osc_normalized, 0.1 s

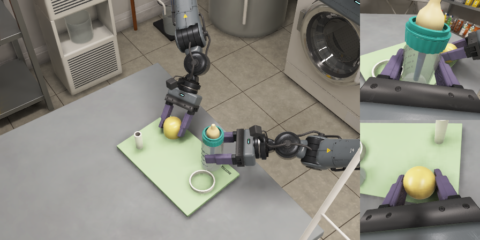R 547 -140 834, 65 28 -71, 40 -92 0, 57. L 522 18 882, 75 -64 -17, -65 -76 0, 62. Camera 1011 632 1891, -36 -56 -75, -83 56 -3

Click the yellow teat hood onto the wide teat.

[0.003, 0.006, 0.075, 0.000, 0.000, 0.000, 0.00, 0.000, 0.000, 0.000, 0.000, 0.000, 0.000, -0.10]
